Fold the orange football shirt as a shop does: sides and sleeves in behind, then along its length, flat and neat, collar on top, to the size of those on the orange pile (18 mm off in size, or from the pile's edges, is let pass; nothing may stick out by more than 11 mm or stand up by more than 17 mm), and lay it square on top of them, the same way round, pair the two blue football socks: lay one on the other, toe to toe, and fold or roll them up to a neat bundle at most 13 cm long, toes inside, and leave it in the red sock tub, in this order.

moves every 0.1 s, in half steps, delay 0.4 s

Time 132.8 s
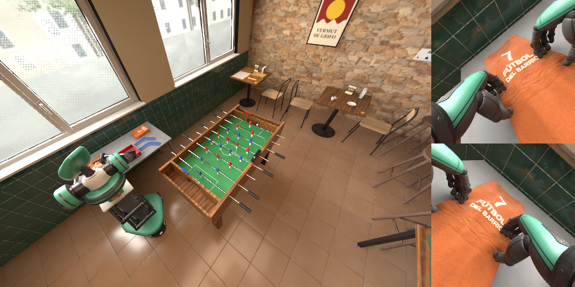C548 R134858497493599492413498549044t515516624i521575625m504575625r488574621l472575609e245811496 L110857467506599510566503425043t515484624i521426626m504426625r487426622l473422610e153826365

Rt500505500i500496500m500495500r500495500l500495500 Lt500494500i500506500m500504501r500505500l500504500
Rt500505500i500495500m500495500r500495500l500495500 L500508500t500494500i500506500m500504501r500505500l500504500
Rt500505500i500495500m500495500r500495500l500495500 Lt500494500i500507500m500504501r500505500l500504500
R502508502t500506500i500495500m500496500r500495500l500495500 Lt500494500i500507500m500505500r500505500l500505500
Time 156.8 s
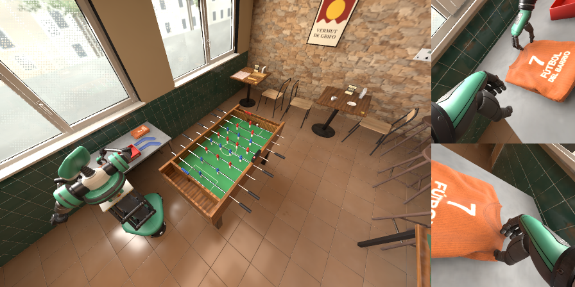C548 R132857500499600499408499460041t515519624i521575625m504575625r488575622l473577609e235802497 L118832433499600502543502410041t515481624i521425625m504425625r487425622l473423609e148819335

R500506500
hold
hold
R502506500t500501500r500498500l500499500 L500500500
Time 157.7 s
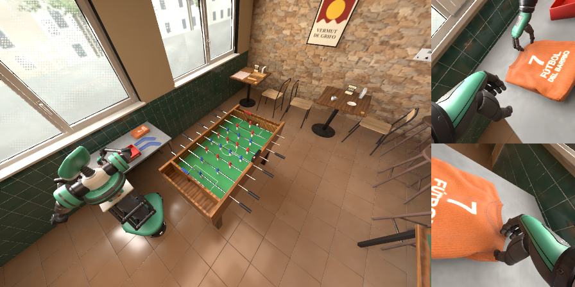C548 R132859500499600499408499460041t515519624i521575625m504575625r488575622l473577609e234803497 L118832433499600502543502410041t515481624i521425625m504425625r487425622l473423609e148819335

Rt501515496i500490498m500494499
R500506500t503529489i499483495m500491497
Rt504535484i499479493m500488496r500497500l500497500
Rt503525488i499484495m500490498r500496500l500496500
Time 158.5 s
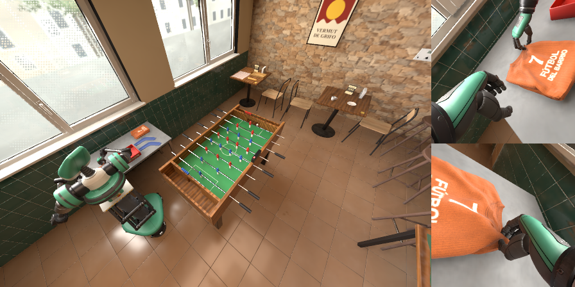C548 R132859500499600499408499460001t517546618i521561623m504563622r488566622l472568609e234803497 L118832433499600502543502410041t515481624i521425625m504425625r487425622l473423609e148819335

Rt503523487i499480492m501491497r500497500l500497500
R502508500t503524487m501491497r500497500l500497500
Ri499479492
Rr500498500l500498500
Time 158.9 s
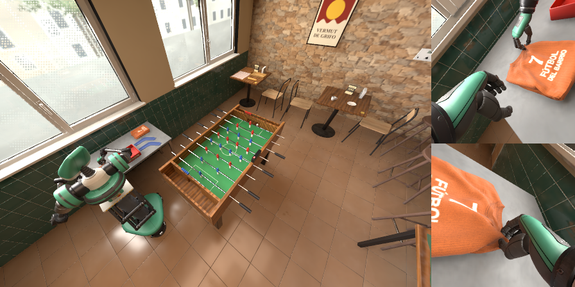C548 R132859500499600499408499460000t517546619i520561624m504561623r488560622l472562609e234803497 L118832433499600502543502410041t515481624i521425625m504425625r487425622l473423609e148819335

Rt502525486m500490496
Ri497479491r500498500l500498500
R502508498t502526485i496478491
Rm501490496
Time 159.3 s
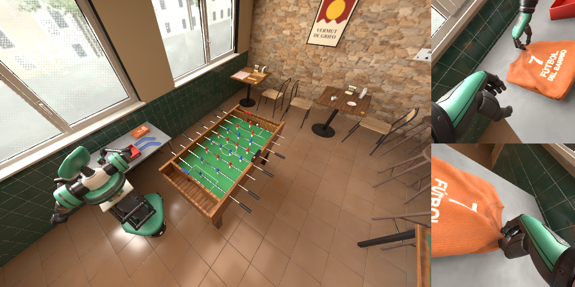C548 R131859501499600499408498460000t518545620i523561625m504560624r488557622l472559609e235803497 L118832433499600502543502410041t515481624i521425625m504425625r487425622l473423609e148819335

R502508500m501490496
Rt505527485m501490496r500499500
Rt505527485l501499500
Ri503477491
Rm501489495
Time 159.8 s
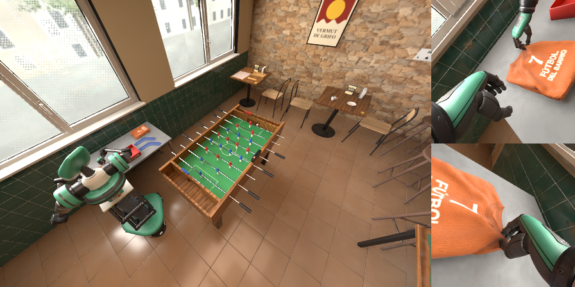C548 R132859500499600499409499460000t515546620i517561625m504559624r488555622l472557609e235803497 L118832432499600502543502410041t515481624i521425625m504425625r487425622l473423609e148819334

Rt504527484i501476490r500499500l500499500
R502508498t502528484
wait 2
R502506500l500499500
hold
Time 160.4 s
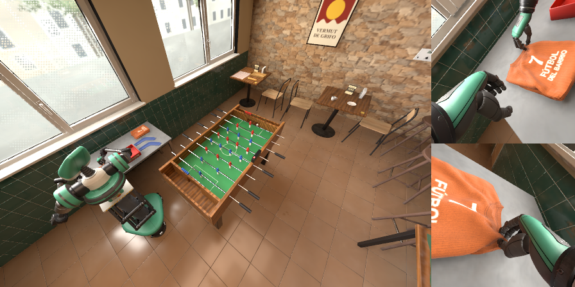C548 R131859500499600499408498460000t519546621i525560626m505559625r488554622l473556609e235803497 L118832433499600502543502410041t515481624i521425625m504425625r487425622l473423609e148819335

R502508500i494476490m499488495r500499500
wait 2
Rt502529483m501488495l500499500
R502508498r500499500
R500500500500500500500t501530483i493476490
R502496498t501530482m501488494
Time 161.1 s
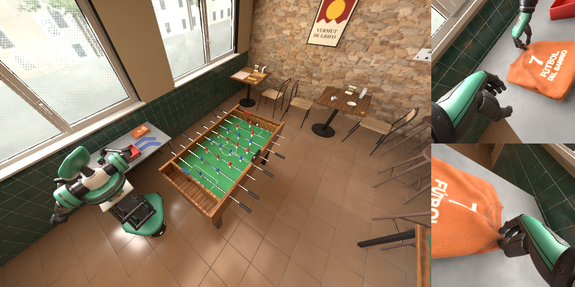C548 R131859501499600499408498460000t519545621i526560626m503558625r488553622l472554609e235803497 L118832433499600502543502410041t515481624i521425625m504425625r487425622l473423609e148819335

R504490496502500498500
R508478494t501531482i491476489r500499500l500499500
R510466497
R512460495500502500500
R514458493500508500500i494474488m501487494
R518456491498512502500r500499500l500499500
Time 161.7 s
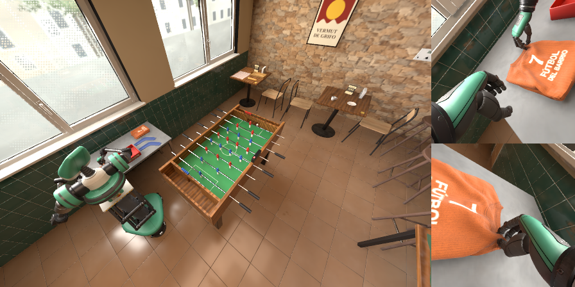C548 R132857500499600500408499460000t519546621i529559626m503558625r488552622l472554609e236803498 L118832433499600502543502410041t515481624i521425625m504425625r487425622l473423609e148819335

R521456489498516504500
R525458487500518504500
R527458487500518502500i497473488
R529460485498518502500
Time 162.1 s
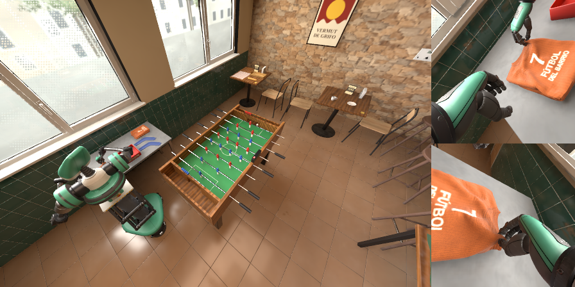C548 R135849499499600500407499464000t516547621i523561627m503558625r488551622l472553609e241801501 L118832433499600502543502410041t515481624i521425625m504425625r487425622l473423609e148819335

R529462483498516502500
R527468483498514502500
R527472485498514502500
R525478489500512502500
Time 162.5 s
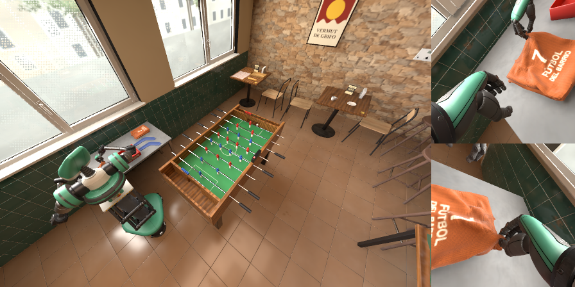C548 R140840496496600500403496476000t515547621i522561627m502558626r488550622l472552609e249800504 L118832433499600502543502410041t515481624i521425625m504425625r487425622l473423609e148819335

R518484491500508502500
R510490493
R504496498500502500500
hold
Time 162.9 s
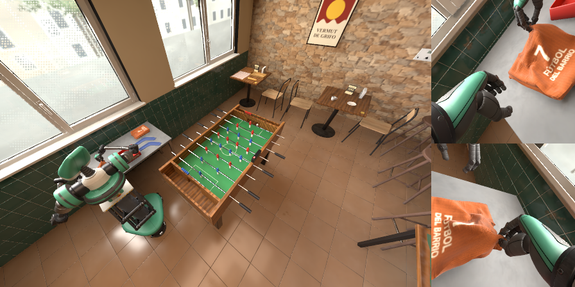C548 R146833493494600499401494487000t515547621i523561627m502558626r488550622l472552609e256799506 L118832433499600502543502410041t515481624i521425625m504425625r487425622l473423609e148819335

hold
hold
hold
hold
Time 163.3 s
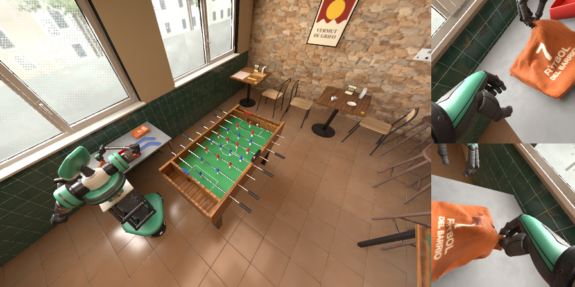C548 R148832492493600500401493490000t515547621i523561627m502558626r488550622l472552609e258799507 L118832433499600502543502410041t515481624i521425625m504425625r487425622l473423609e148819335

R494506504500496498500
R486514507500492498500e484496499
R479522513500488498500
R475528517500484496500
R473534517500482496500
R471536519500480496500
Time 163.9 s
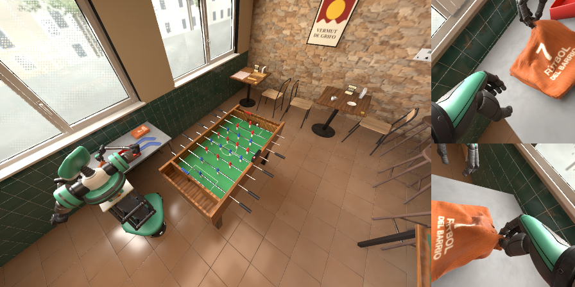C548 R147833493494600500401494488000t515547621i523561627m502558626r488550622l472552609e256799506 L118832433499600502543502410041t515481624i521425625m504425625r487425622l473423609e148819334

R471540521500478496500
R469542520500478496500
R471542521502482498500
R473540519502484500500
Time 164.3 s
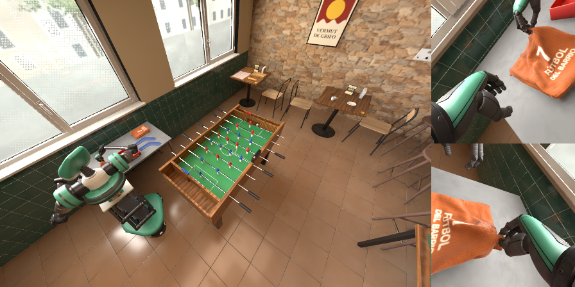C548 R142839496497600499403497476000t515547621i523561627m502558626r488550622l472552609e248799504 L118832433499600502543502410041t515481624i521425625m504425625r487425622l473423609e148819334

R477538517500486500500
R479532515500486500500t505531481
R481526513502488500500
R486520509502492500500
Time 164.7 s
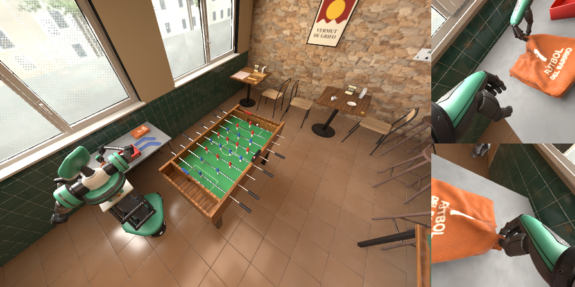C548 R135848500500600499408499462000t515547621i523561627m502558626r488550622l472552609e238800500 L118832433499600502543502410041t515481624i521425625m504425625r487425622l473423609e148819334

R494512504
hold
hold
hold
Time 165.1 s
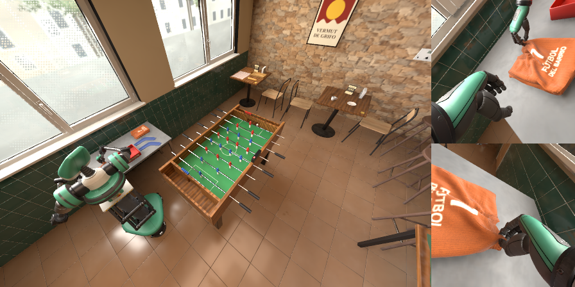C548 R131855503500600499412500453000t515547621i523561627m502558626r488550622l472552609e230800496 L118832433499600502543502410041t515481624i521425625m504425625r487425622l473423609e148819334

Rt504526485i497476490m502489495r500502500l500502500
Rt502506496i498491496m502500498r499511501l499507501
Rt500481502i498508498m502513499r500517501l499520501
Rt500473503i499514499m501516500r500519500l500521500
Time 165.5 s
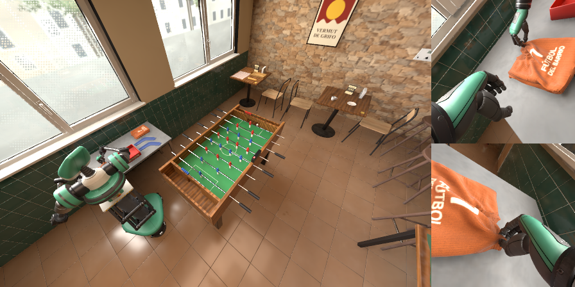C548 R130856504500600500412500452000t515547621i523561627m502558626r488550622l472552609e230800496 L118832433499600502543502410041t515481624i521425625m504425625r487425622l473423609e148819334

Rt500470503i499516499m501516500r501512499l501514499
Rt500483501i500510500m500508500r500509499l502508499
Rt500495500i500502500m500502500r500505499l501504499
Rr500504500
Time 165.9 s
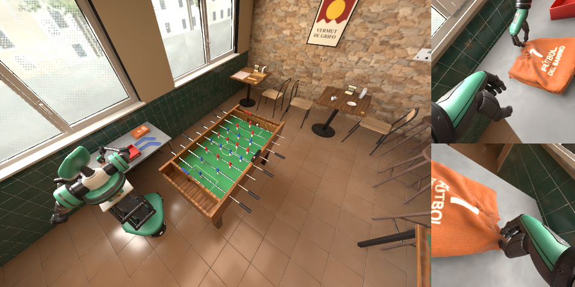C548 R130856504500600500412500452008t515540622i521562625m504564625r487563623l471564611e230800496 L118832433499600502543502410041t515481624i521425625m504425625r487425622l473423609e148819334

hold
hold
hold
hold
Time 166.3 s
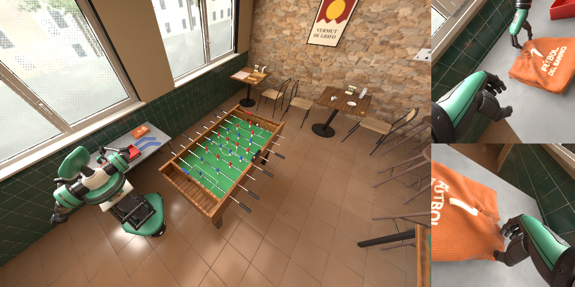C548 R130856504500600500412500452041t515518624i521575625m504575625r488575622l473577609e230800496 L118832433499600502543502410041t515481624i521425625m504425625r487425622l473423609e148819334

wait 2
R494490500500494502500
R490480497500490502500
R486470495500486500500
R484466495500484500500
R486468495500486500500
R490474495500490500500
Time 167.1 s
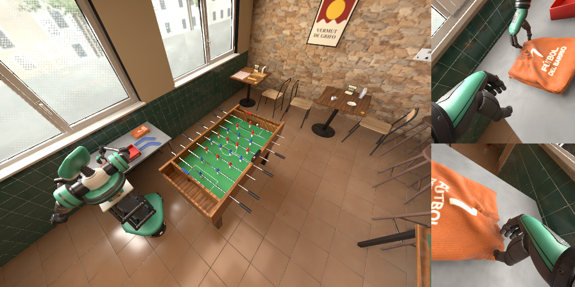C548 R129854504499600500414499449041t515519624i521574625m504575625r488575622l473577609e229799496 L118832433499600502543502410041t515481624i521425625m504425625r487425622l473423609e148819334

R494484498500494500500
hold
hold
hold
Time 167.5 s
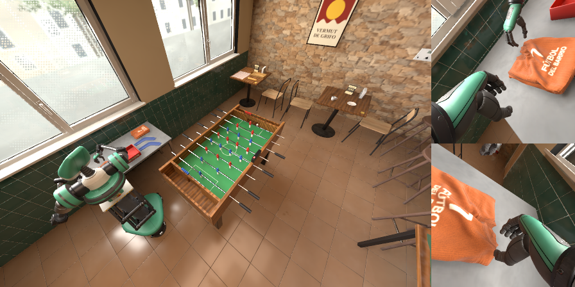C548 R126848503499600499419499441041t515519624i521574625m504575625r488575622l473577609e223795494 L118832433499600502543502410041t515481624i521425625m504425625r487425622l473423609e148819334

R496510498506494506500
R492522496511488513500
R492532494515484515500
R496536496515484515500
R500534498509490510500
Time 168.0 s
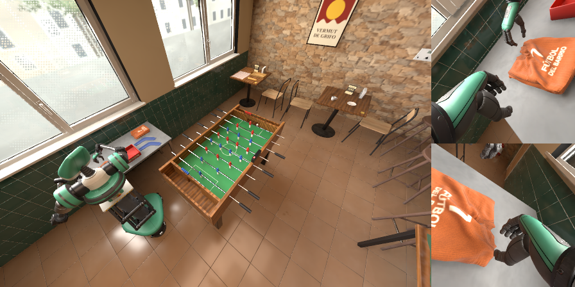C548 R126847503499600500420499440041t515519624i521574625m504575625r488575622l473577609e223795494 L118832433499600502543502410041t515481624i521425625m504425625r487425622l473423609e148819334

R500528500
R500516500
hold
hold
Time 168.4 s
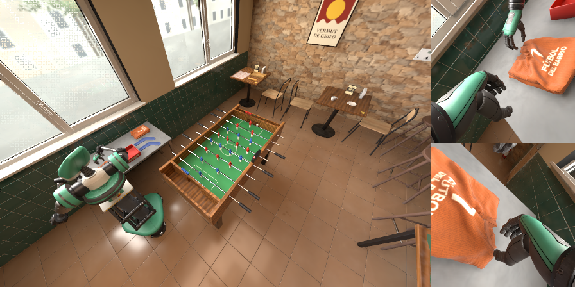C548 R124854502488599509428498431041t515519624i521574625m504575625r488575622l473577609e225799493 L118832433499600502543502410041t515481624i521425625m504425625r487425622l473423609e148819334

hold
hold
R500500500
R500504500
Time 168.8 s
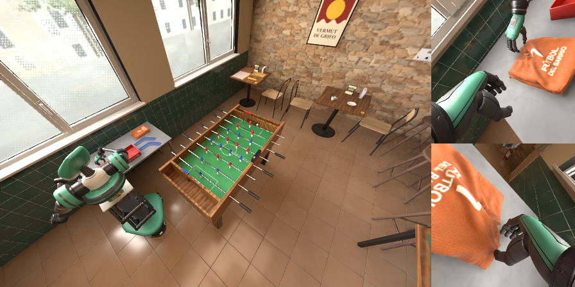C548 R124857502487599510428497431041t515519624i521574625m504575625r488575622l473577609e224800492 L118832433499600502543502410041t515481624i521425625m504425625r487425622l473423609e148819334

R500506500
R500506500
R498504500
R498504500
R500504500
R500506500
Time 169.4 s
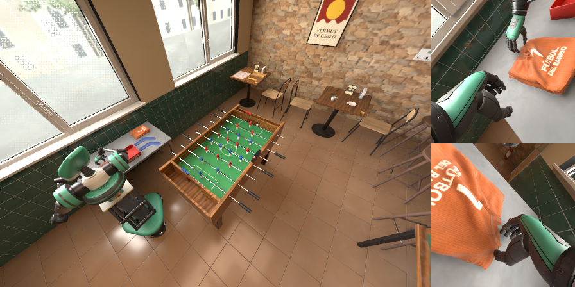C548 R124858502487599510428497431041t515519624i521574625m504575625r488575622l473577609e224800492 L118832433499600502543502410041t515481624i521425625m504425625r487425622l473423609e148819334

hold
Rt500501501
hold
hold
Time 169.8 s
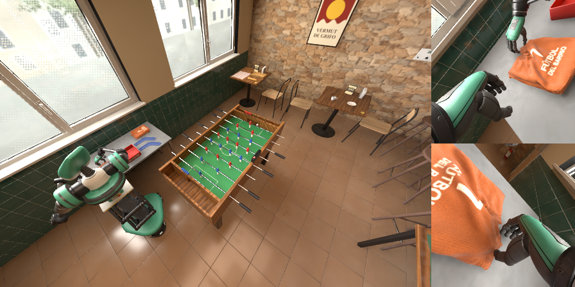C548 R124859502487599510428497431041t515518624i521574625m504575625r488575622l473577609e224800491 L118832433499600502543502410041t515481624i521425625m504425625r487425622l473423609e148819334

Rt500505500i500495500m500495500r500495500l500495500
Rt500506500
Ri500495500m500495500r500495500l500495500
Rt501506500i500495500m500495500r500495500l500495500
Rt501506500i500495500m500495500r500495500l500495500
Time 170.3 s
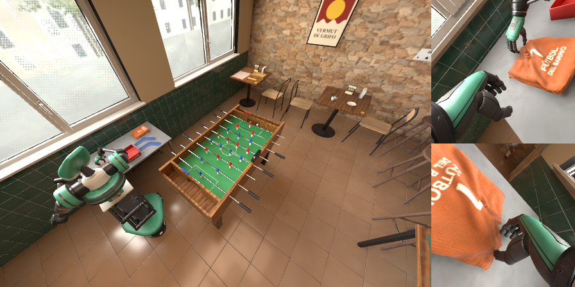C548 R124859502487599510428498431040t515519625i521574625m504574625r488574622l473576609e223800491 L118832433499600502543502410041t515481624i521425625m504425625r487425622l473423609e148819334

Rt501506500i500495500m500495500r500495500l500495500
Rt501506500i500495500m500495500r500495500l500495500
Rt501506500i500495500m500495500r500495500l500495500
Rt501506500i500495500m500495500r500495500l500495500
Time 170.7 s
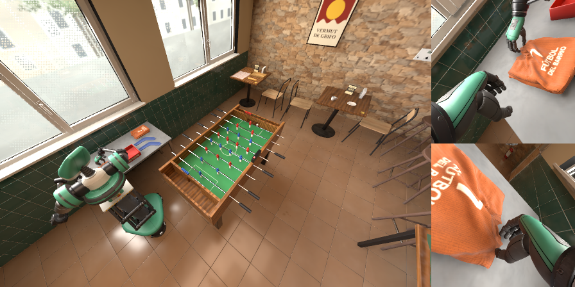C548 R124859502487599510428498431027t514524625i521567625m504567625r488567622l472569609e223800491 L118832433499600502543502410041t515481624i521425625m504425625r487425622l473423609e148819334

Rt501506500i500495500m500495500r500495500l500495500
R500508500t501507500i500495500m500495500r500495500l500495500
Rt501507500i500495500m500495500r500495500l500495500
R502506500t501507500i500494500m500494500r500494500l500495500
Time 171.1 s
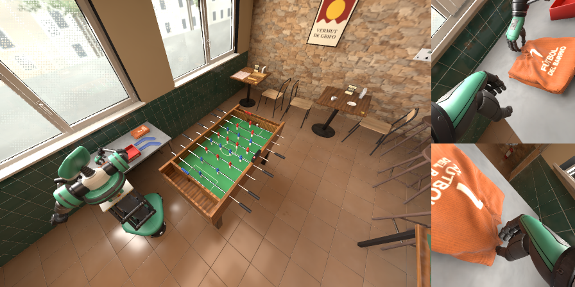C548 R124859502487599510428498431016t514530625i521561625m504561625r488561622l472563609e223800491 L118832433499600502543502410041t515481624i521425625m504425625r487425622l473423609e148819334

Rt501507500i500494500m500494500r500494500l500495500
Rt501508499i500493499m500494499r500494500l500495500
R502508500t501509499i500492498m500494499r500494500l500495500
Rt502512496m500497498l501495500
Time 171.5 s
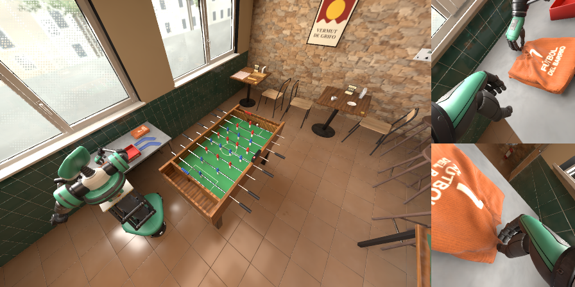C548 R124859502487599510428497431004t514536625i521556626m504555626r488555622l472557609e223800491 L118832432499600502543502410041t515481624i521425625m504425625r487425622l473423609e148819334

Rt504528488i498484494m501492496
Rt506542478i497476489m501489494
Rt507544474i497473487m501489494
R502506502t508542475
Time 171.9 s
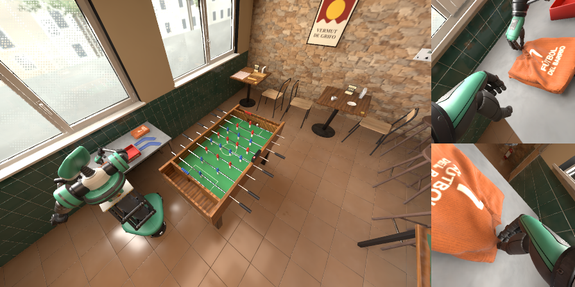C548 R124859502487599510428497431000t514538626i522553626m504551626r488548622l472551609e223800491 L118832432499600502543502410041t515481624i521425625m504425625r487425622l473423609e148819334

Rt508542475
hold
hold
hold
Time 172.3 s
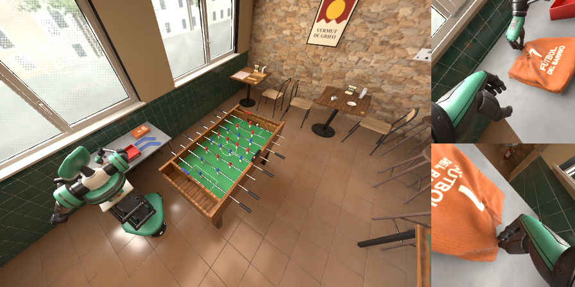C548 R124859502487599509428497431000t513542625i521554627m504547624r488547622l473549609e223800491 L118832433499600502543502410041t515481624i521425625m504425625r487425622l473423609e148819334

hold
R500508500
hold
R500506500
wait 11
R502494500
R506486498500500498500
R508476496
R510466495500500498500t506536481i497476489m500493496
R514460495498506498500t505528487i498481492m500495498
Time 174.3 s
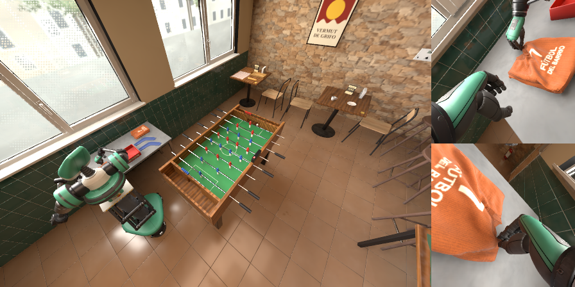C548 R124858502487599509428497431000t513542625i521554627m505547624r488547622l473549609e224800491 L118832433499600502543502410041t515481624i521425625m504425625r487425622l473423609e148819334

R518456493496514500500t504521492i498484494m500497499
R522458493494518500500
R524458491492520500500t504523490i497483493
R527460489492520500500t504522491i498484494
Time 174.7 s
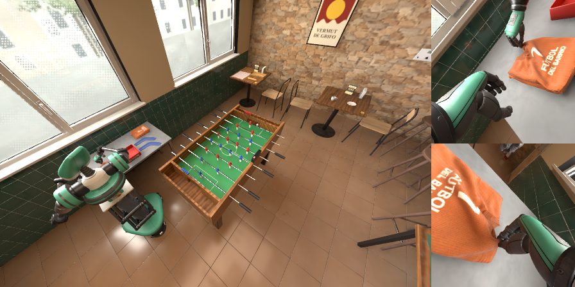C548 R126852501489599509427498432000t513543624i523554627m504547624r488547622l473549609e228799495 L118832433499600502543502410041t515481624i521425625m504425625r487425622l473423609e148819334

R529460489494520500500t504524490i497484493m501495497
R529466489494518498500t504527488i494482493m501494497
R526470491494516498500t505531485i495480491m501492496
R522476493496512500500t506534482i494477489m500491495
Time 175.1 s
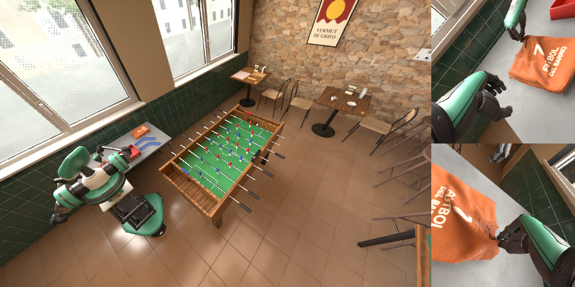C548 R131843499490599506418495443000t514543625i525553626m504548625r488547622l473549609e237800500 L118832433499600502543502410041t515481624i521425625m504425625r487425622l473423609e148819334

R518482493496510500500t506536480i492477489m500489494
R510490497t507535481m501489494
Rt507527487i496479491m502492495
R500500500t505519492i497483493m499492495
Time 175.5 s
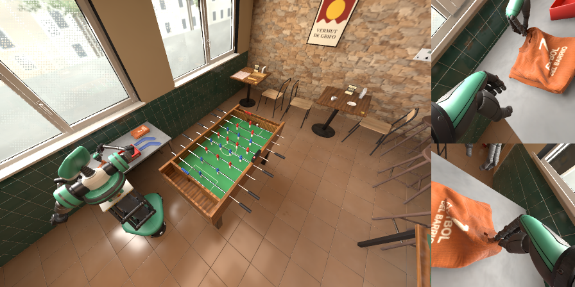C548 R136837498491599504412494453000t513546624i525553626m505549626r488547622l473549609e243800502 L118832433499600502543502410041t515481624i521425625m504425625r487425622l473423609e148819334

Rt505518493i497484494
Rm499491496
hold
hold
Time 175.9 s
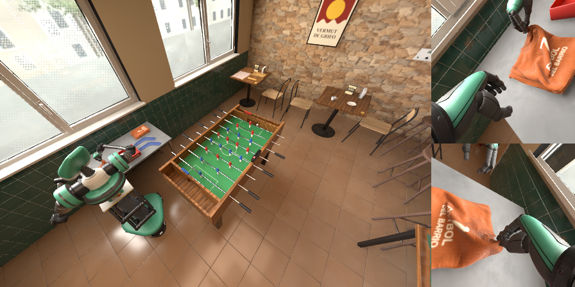C548 R138835497491600503410493456000t511546624i523554627m506552627r488547622l473549609e246800503 L118832433499600502543502410041t515481624i521425625m504425625r487425622l473423609e148819334

R508490498500502500500 L496500506500502500500t500503500i500497500m500497500r500497500l500497500
R514480495500506500500e517490511 L491500512500506500500
R520472495498510502500 L489498517500510500500
R524466493498510502500 L489498523500510500500
R528462491498512502500 L486498529500512500500
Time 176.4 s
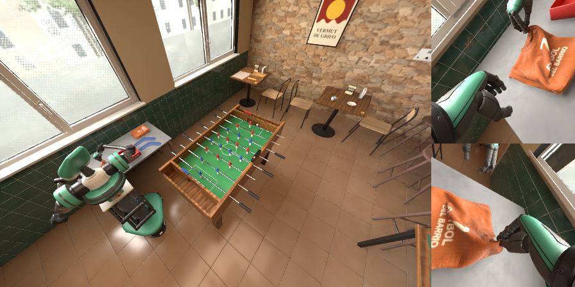C548 R138835497491600503410494456000t511546624i523554627m504551627r488547622l473549609e246800503 L118832433499600502543502410041t515481624i521425625m504425625r487425622l473423609e148819335

R533460490498514500500t506521491i497483493 L486500533500514500500
R537460488498514500500t507525489i497480492m501490495 L486500535500514500500
R539458488498514502500t507529486i496478491m501489494 L486500539500514500500
R543460488498516502500t508532483i497476489m502488493 L486498543500516500500
